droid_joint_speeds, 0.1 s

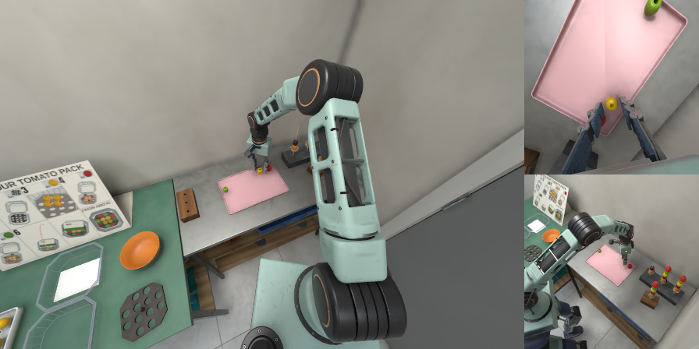R joints -11 53 20 86 -23 45 50, 545 234 45, 0 0 -100, 18 98 0, 38. Torso joints 406. Camera -6 145 715, 60 8 -79, 14 -99 0

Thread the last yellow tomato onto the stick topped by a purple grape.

[-0.01, 0.03, -0.02, 0.03, -0.01, -0.06, 0.01, 0.73, 0.000]
